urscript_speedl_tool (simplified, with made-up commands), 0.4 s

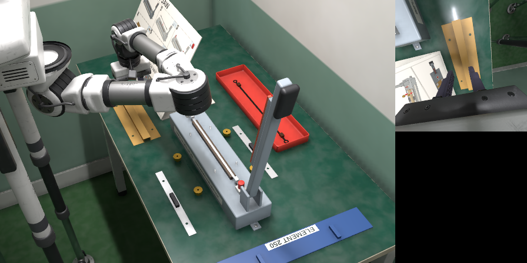R -230 948 1188, 0 100 0, -91 0 -42, 35. Base. Camera 1055, -2 69 73, 100 3 0

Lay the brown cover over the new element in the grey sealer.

speedl(in_tool([-0.021, 0.020, 0.094, 0.00, 0.00, 0.00]), a=5)
rq_move(173)
set_base([0.000, 0.000, 0.000])
